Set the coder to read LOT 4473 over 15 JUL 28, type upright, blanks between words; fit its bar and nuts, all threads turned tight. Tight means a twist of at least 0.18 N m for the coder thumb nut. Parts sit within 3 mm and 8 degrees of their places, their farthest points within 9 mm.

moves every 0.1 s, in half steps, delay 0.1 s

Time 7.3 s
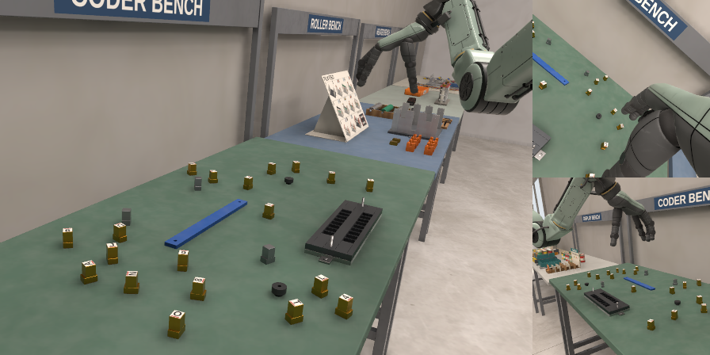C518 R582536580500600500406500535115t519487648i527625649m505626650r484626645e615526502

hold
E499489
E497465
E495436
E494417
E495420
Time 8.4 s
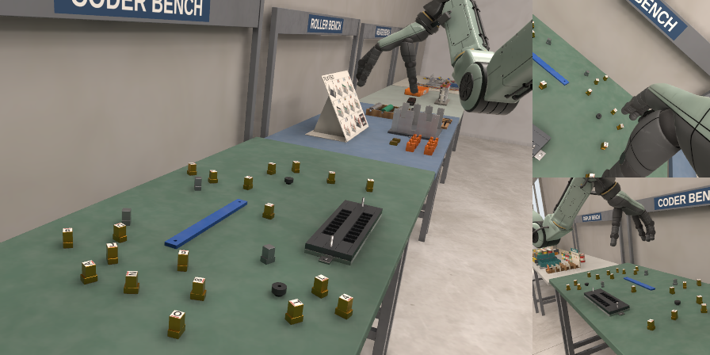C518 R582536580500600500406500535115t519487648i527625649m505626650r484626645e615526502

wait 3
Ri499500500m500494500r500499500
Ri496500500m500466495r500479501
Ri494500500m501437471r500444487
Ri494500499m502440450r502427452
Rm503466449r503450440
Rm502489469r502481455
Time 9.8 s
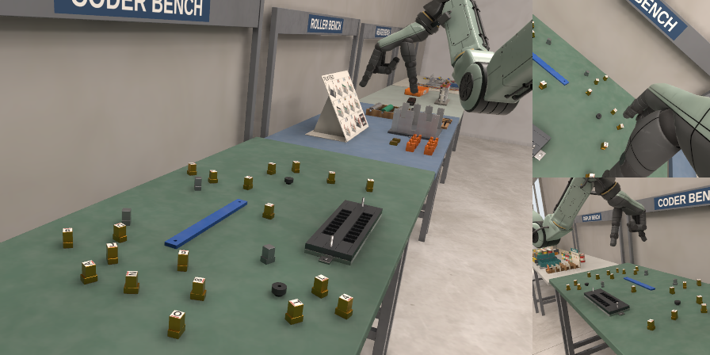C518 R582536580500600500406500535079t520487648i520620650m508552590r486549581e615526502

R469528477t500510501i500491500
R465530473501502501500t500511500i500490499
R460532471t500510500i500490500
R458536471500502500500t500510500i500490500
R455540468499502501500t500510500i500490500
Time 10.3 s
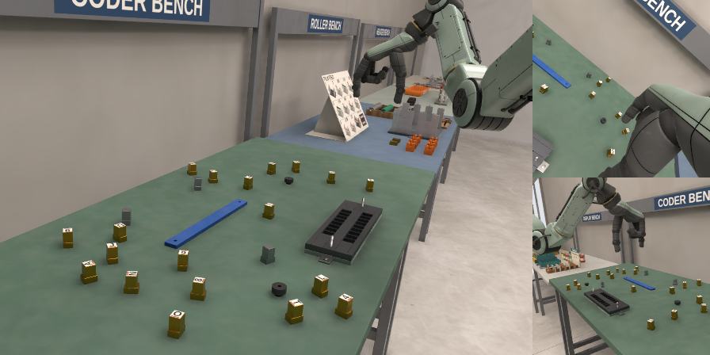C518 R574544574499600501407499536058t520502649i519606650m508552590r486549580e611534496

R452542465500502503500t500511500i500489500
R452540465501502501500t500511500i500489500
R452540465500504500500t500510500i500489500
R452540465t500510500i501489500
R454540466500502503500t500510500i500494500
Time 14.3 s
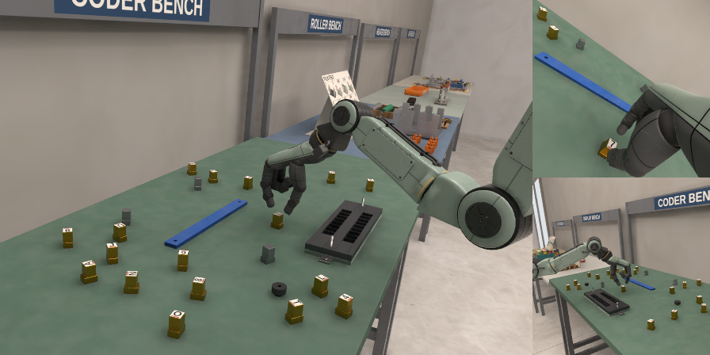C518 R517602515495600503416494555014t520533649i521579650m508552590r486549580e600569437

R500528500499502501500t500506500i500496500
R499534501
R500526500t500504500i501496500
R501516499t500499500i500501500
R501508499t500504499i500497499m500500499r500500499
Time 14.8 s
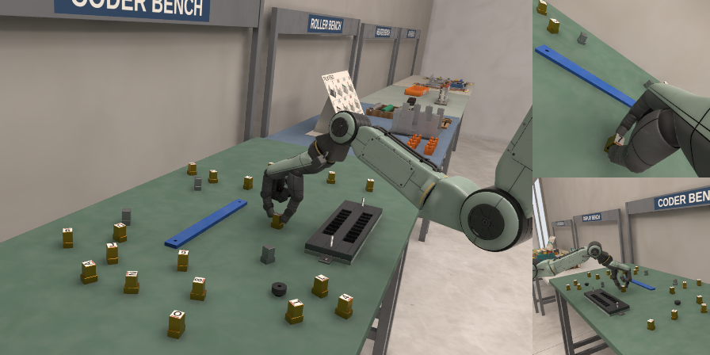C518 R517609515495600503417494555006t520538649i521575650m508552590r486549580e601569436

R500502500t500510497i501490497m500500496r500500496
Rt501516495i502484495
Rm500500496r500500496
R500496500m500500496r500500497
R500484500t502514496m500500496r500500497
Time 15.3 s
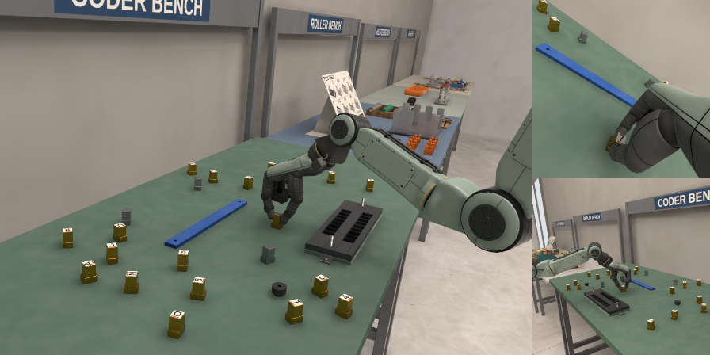C518 R517609515495600503417494555002t519541648i521572649m508553585r486549575e601569436

R500468500m500500496r500501497
R506452503i502487496m500500496r500501497
R517438507
R542444516500496500500m500500497r500501497
R576466531500490500500m500500497r500501497
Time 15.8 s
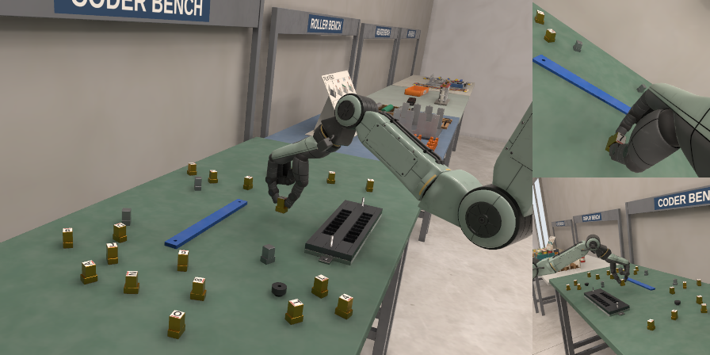C518 R519598516495600503417494555002t520541648i521573649m508553579r486550571e601569437

R603486542499488499500
R612496544499488499500m500501498r500501498
R607500541500490500500
R593500537500492500500
R575506529499492499500
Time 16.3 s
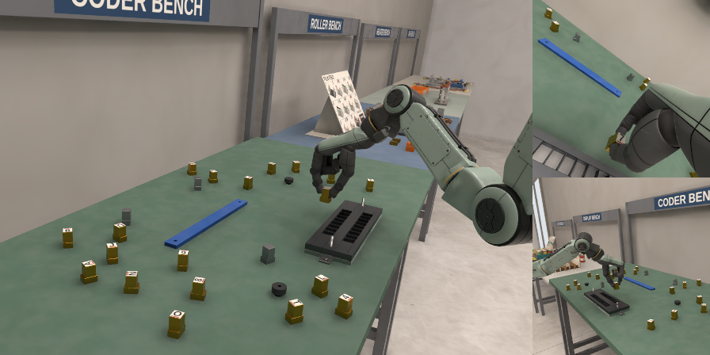C518 R547594527494600503412493546003t520541648i521573649m508554576r486552567e607569440

R555514523499494499500
R535516515
R514508506500498497500
R503500500
hold
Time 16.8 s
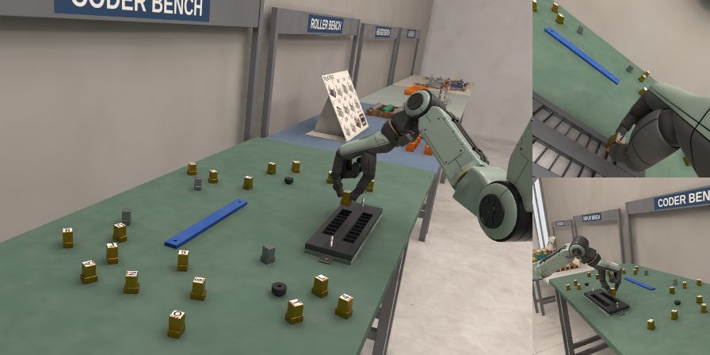C518 R558597531494600502410494543003t520541648i521573649m508554576r486552567e611569443

hold
R500512500500504500500
R500526500499506501500
R499528499
R501524499500502500500
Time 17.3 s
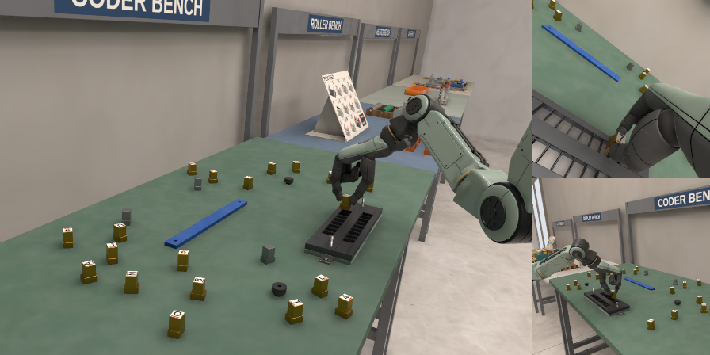C518 R557601531494600501411494545003t520541648i521573649m508554576r486552567e611569442

R501522499
R500520500t502510497i502490497
R500516500t501504499i501497499
R500512500t500501500i500499500
R500506500t500501500
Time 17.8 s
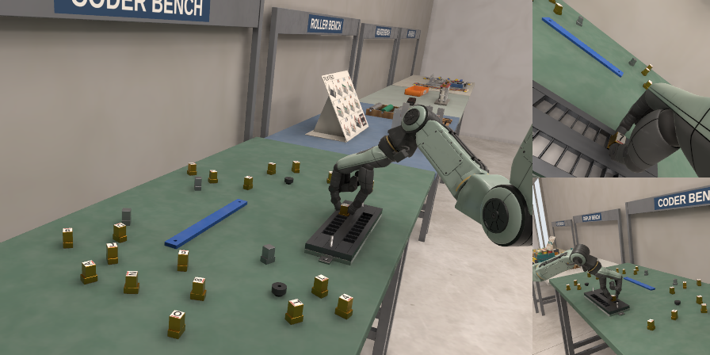C518 R558606531494600501411494545004t520541648i522574650m508554576r486552567e611570440

hold
hold
Rt500499499i500500499
R500500500t500496499i499504499
R500498500t500495499i499505499
R500496500t500496500
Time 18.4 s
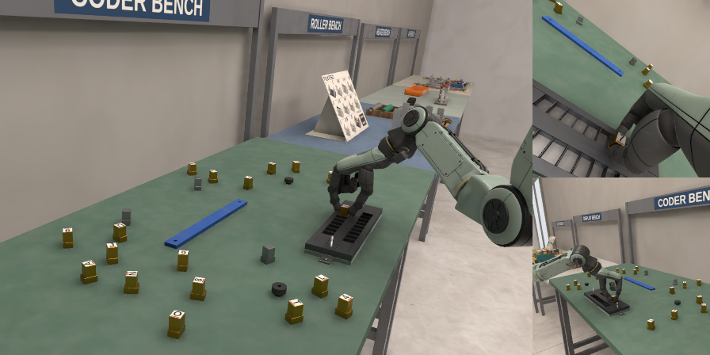C518 R557607531494600502411494545008t520537648i521576649m508554576r486552567e611570440

R500488500t500497501i500501501m500499506r500498505
R497480497t500498501i500500501m500500507r500499506
R487464482500490500500i500500501m500500506r500500508
R472454463500478500500r500499507
R451468439500464500500m500500503
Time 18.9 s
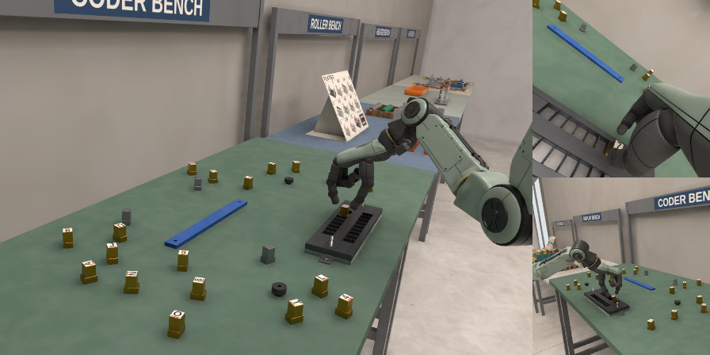C518 R556600529494600502409494541014t519533648i521579650m508553583r486551575e611569440

R432488416499452499500r500498504
R424498404499446499500t500499500m500500503
R421500401500444500500m500500503
R420502400499442501500
R420500400499442501500m499500502
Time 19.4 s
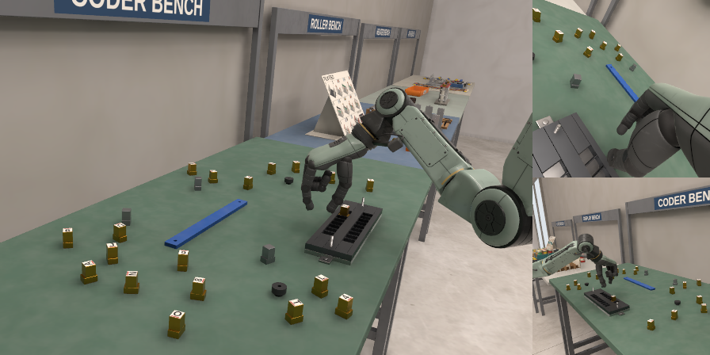C518 R536598505495600500400495495014t519532648i521579650m508553587r486548580e607569439

R421500401499442501500m499500502
R423500405499444501500
R429500413497450503500
R440506425497456503500m500500501
R456520445499468501500
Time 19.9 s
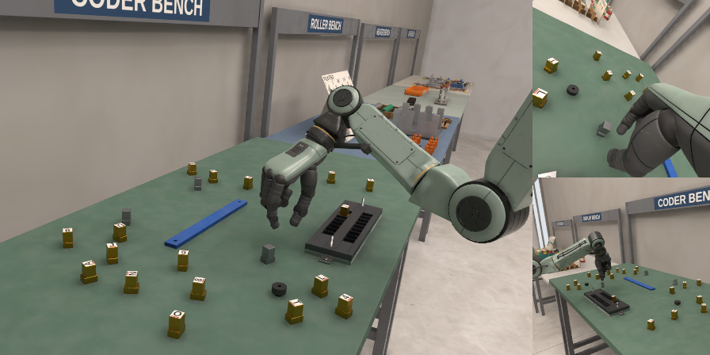C518 R516598479496600498416495446014t519532648i521579650m508553589r486548580e597568440

R471532465499480501500
R485522481499490501500
hold
R500500500
hold
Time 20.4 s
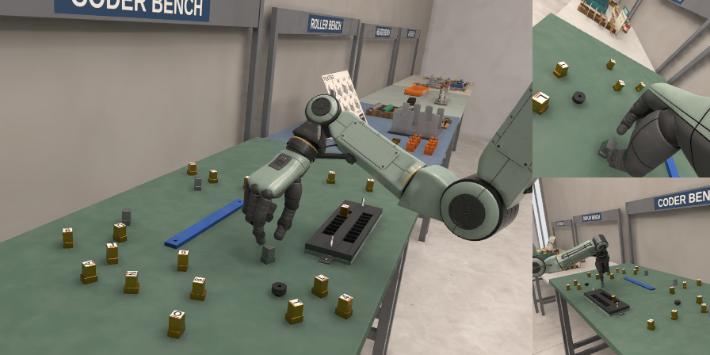C518 R511602472496600497424495435014t519532648i521579650m508553589r486548580e593567440

R500504500t500501500i500498500
R500518500499498501500t500504500i500495500
R501534501
R501532501500498500500t500504500i500495500
R500522500t500503500
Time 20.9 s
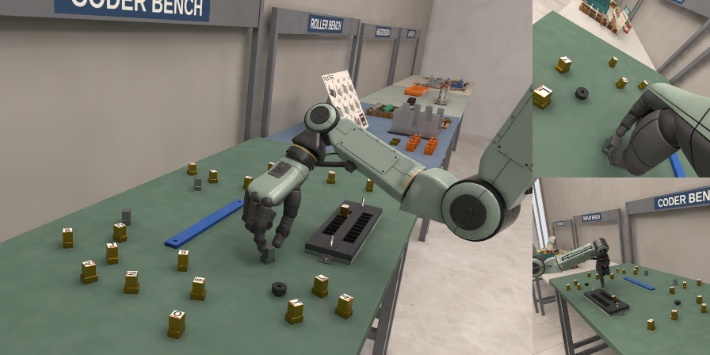C518 R511607472495600496425494435009t519536648i521575650m508553590r486548580e594567440

R500510500t500503500
Rt500499500i500498500
R500500500t500505499i501492498m500500498r500500499
Rt501511497i502487496m500500496r500500496
R500498500t502515496i503486495
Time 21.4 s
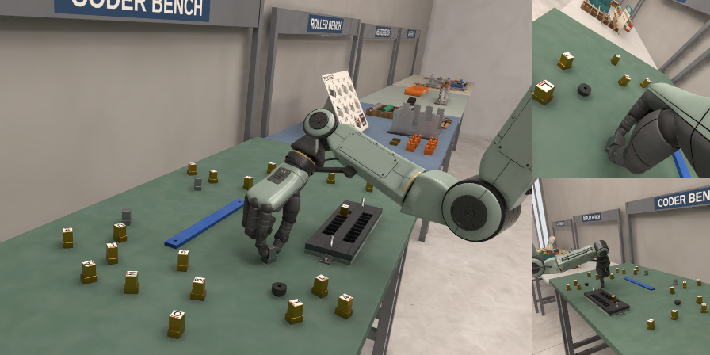C518 R511609472495600496425494434005t519538648i521571650m508553588r486548579e594567439

R500492500t502513496i502488496m500500496r500500496
R500478500m500500496r500500497
R501462501t501512497r500500497
R510446505500506500500i501489497m500500496r500501497
R521438514500514500500r500501497
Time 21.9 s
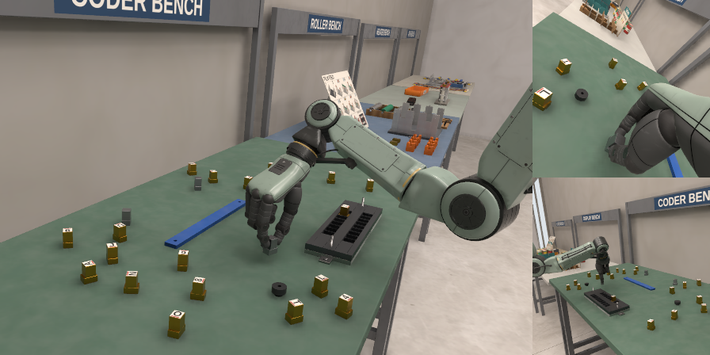C518 R511603473495600496424494435004t519538648i522570650m508553583r486548573e593567440

R545454529499530499500t502511497i502490497m500500496r500501497
R569476543497546500500t501508498i501492497m500500497r500501497
R581494551499556501500t501506499i501494498m500500497
R582500552500558500500t501504499i500496499r500502499
R582502552501558499500m501500500r500501500
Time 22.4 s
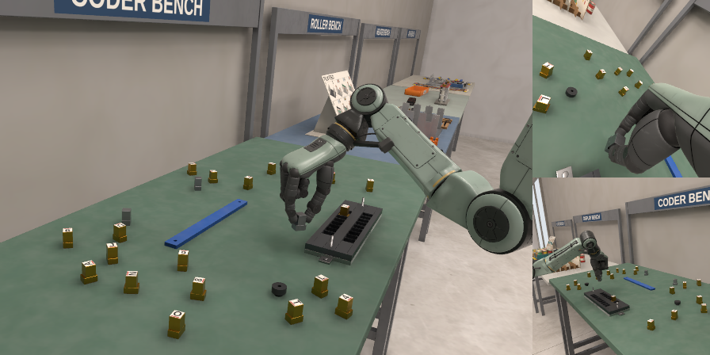C518 R527594483493600497405493468005t519538649i521571650m508553577r486550569e603570435

R582502552501558499500m500500502r500500501
R581502554500556497500t501504499i500496499r500499502
R578502551500554497500t501503499m500500503r500499503
R571502546501548499500i501497499
R560504540501542499500m500499502
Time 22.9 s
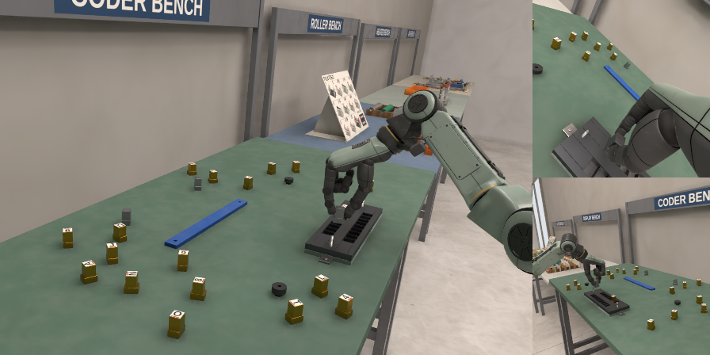C518 R549594497493600500402493521005t520538648i521571650m508553580r486550571e614572424

R547510531502534496500t501505499i501496499r500500501
R534518523502524496500t501508498i501493498m500500499r500500499
R518514514501512499500t501509498i501491497m500501497r500501498
Rr500501497
Rm500501497r500501497
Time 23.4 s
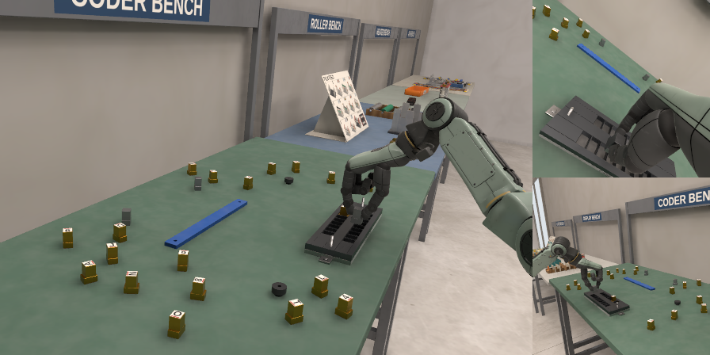C518 R559597504494600502410493543004t520538648i522571650m508553579r486551570e617573418

Rt501509498
R499502499m500500498
R497514500499502499500
R499526501497504497500
R499528501t501508498i501493498
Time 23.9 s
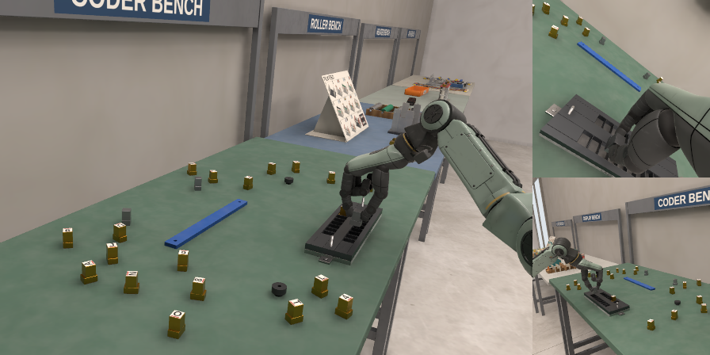C518 R559599504495600502410495543005t520538648i522570650m508554576r486551568e617573418

R499526501t501507498r500501499
R500522500i501494498
R501518499t501505499i501495499
R501516499t500502500i500498500r500499501
R500514500t500499500i499500500
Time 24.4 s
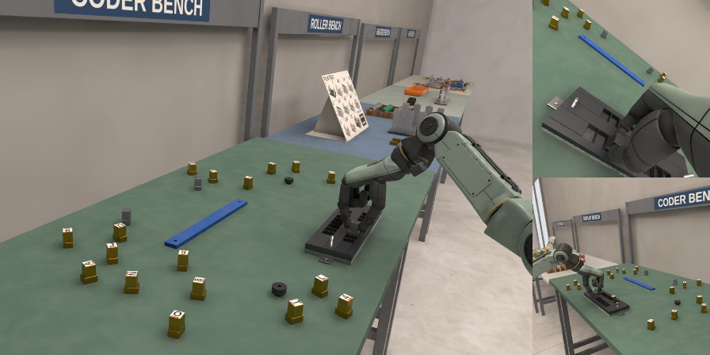C518 R559606504495600501410495544005t520538648i522571650m508554576r486552567e617573416

Ri500500499
hold
hold
hold
Rt500497500i500502500
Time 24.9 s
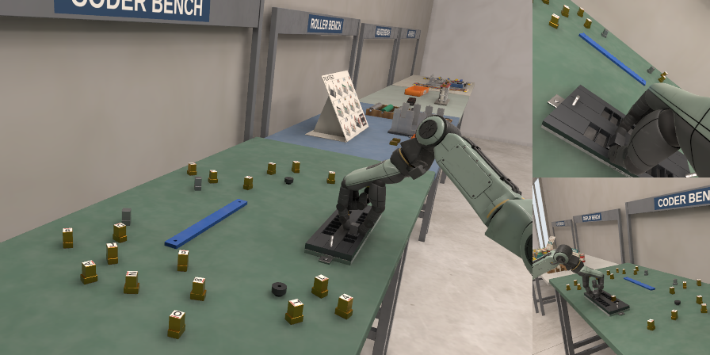C518 R559607504495600501410495544007t520537648i521572650m508554576r486551568e617573416

Rt500493500i499508500m500500502r500499502
R500500500t500492500i498509500m500499506r500498506
R500496500t500492500i499505500m500499504r500498508
R500490500t500495501m500499508r500499507
R497480497500502500500t500501500m500501505r500499505
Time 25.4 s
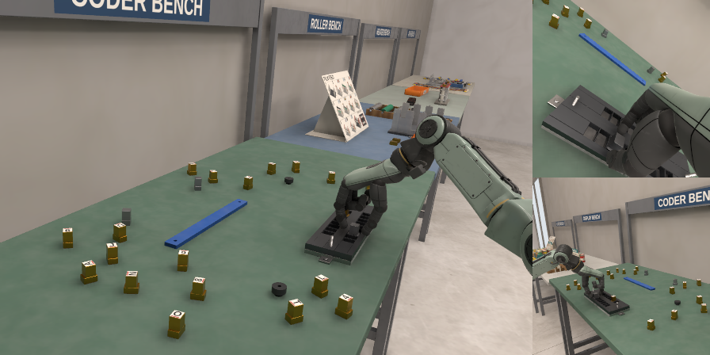C518 R559606504496600501410495544018t520529648i520581650m508553581r486549575e617573416

R487464485500506500500t500504500m499501505
R475456469499512501500t500504500m499500503r500500502
R459468451496520501500m500500503
R448486439496526501500
R445498436497528503500m500500502
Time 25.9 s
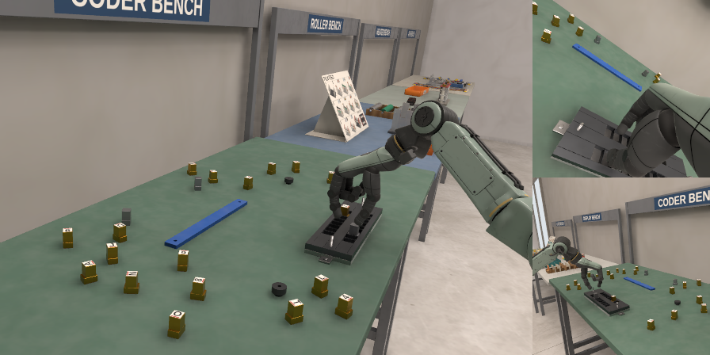C518 R550598494495600500418496557015t520532649i520580650m508553588r486549579e620572411

R448500439497526506500
R451500442497524506500
R451500442496524504500
R451500442496526504500
R451500442497526503500
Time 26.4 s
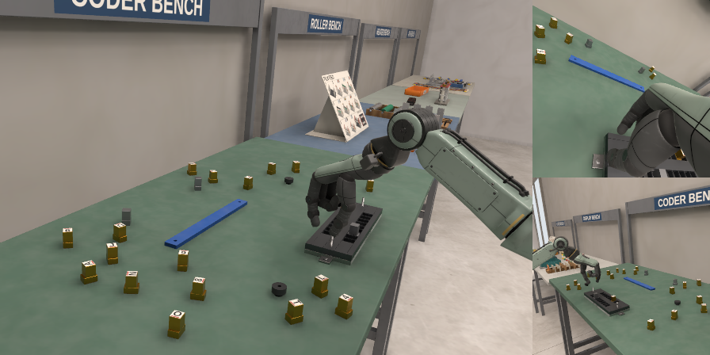C518 R537598479492600499433496574015t520532649i520580650m508552589r486549579e626572408

R451500442498524504500
R449500441497524506500
R449500441496524504500
R449500441497526506500
R445502436497528506500
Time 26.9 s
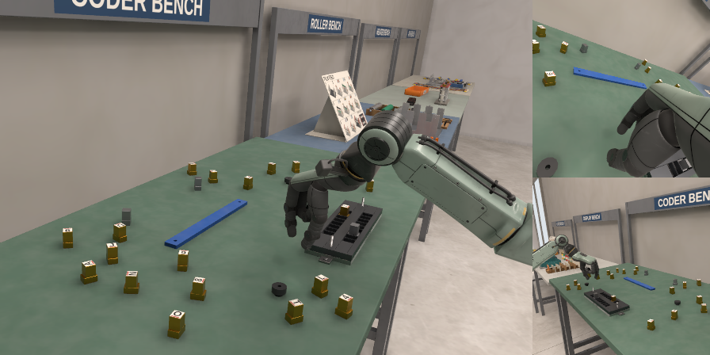C518 R523598463489599500453495588015t520532649i520580650m508552589r486549579e626572413

R440500430497528506500
R437500425496530504500
R429500416497536506500
R421500410497538506500
R421500407497538506500
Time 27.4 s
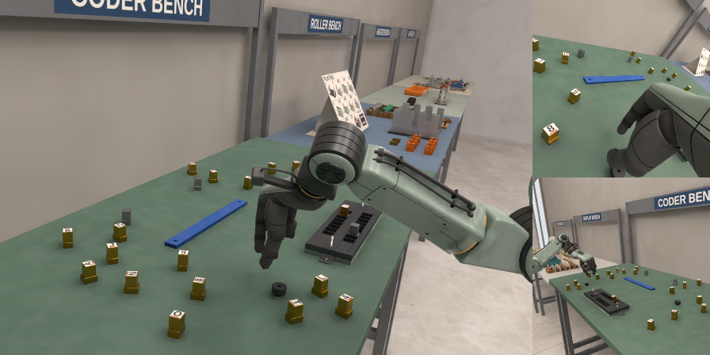C518 R505598442483599503483494598015t520532649i520580650m508552589r486549579e608572416

R423500408498538507500
R425500411498538507500
R429500416500534506500
R434500424500530506500
R445506436498526504500
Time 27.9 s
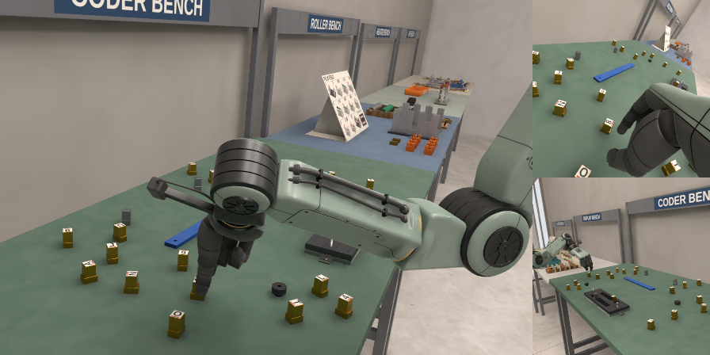C518 R484598417479597510518494598015t520532649i520580650m508552589r486549579e578564405

R461522454497520503500
R476530470499512501500
R491518490499504501500
R499504499
hold
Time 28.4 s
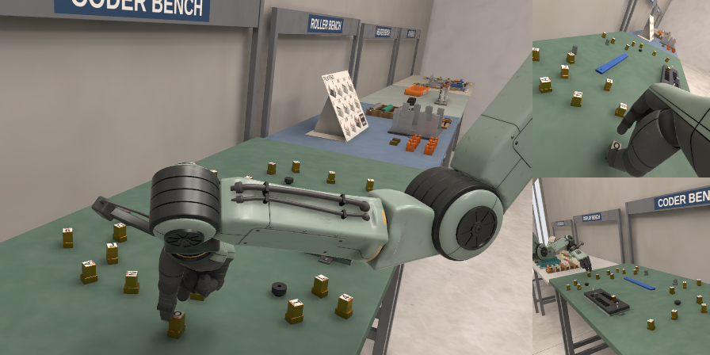C518 R476603408479597513532495595015t520532649i520580650m508552589r486549579e564556398

hold
R501518501500498500500t500502500i500499500
R503534500500496500500t500505500i500496500
R503532500
R503522500t500504500i500496500
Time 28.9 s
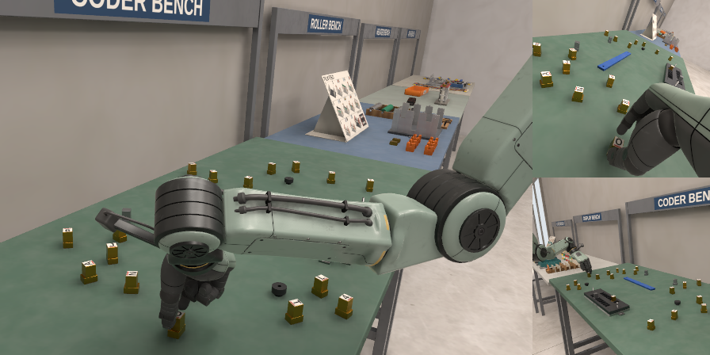C518 R477607408478597512530495595011t520535649i521578650m508552589r486549579e565556398

Rt500504500i501496500
R500504500i501496500
Rt500502499
R500500500t501507498i501493498m500500498r500500498
R500496500t501513496i502487496m500500496r500500496
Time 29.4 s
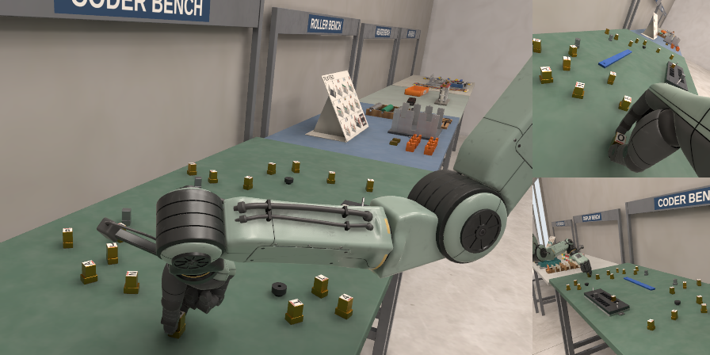C518 R477609408478597512530495595005t520539648i521574650m508552589r486549579e566557399

R500492500t501516495i502485495
R500478500m500500496r500500496
R501464501m500500496r500500497
R505448506500498500500m500500496r500500497
R512438516500494500500m500500496r500501497
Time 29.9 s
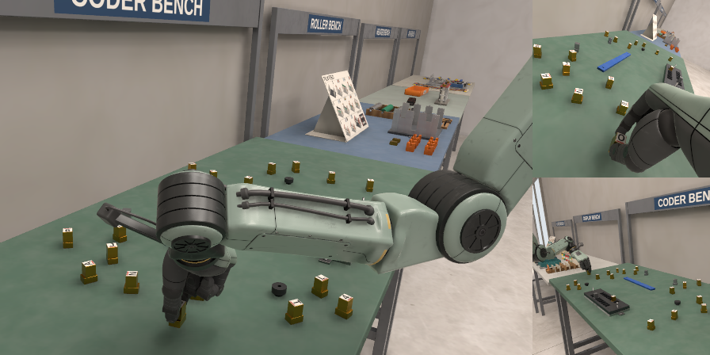C518 R477603408478597512530495595002t519541648i521572650m508553583r486549574e566557399

R528454540500484500500
R542476562500476500500m500500496r500501497
R554490578500470500500
R559496587501466501500m500501497r500501497
R563500591501464501500
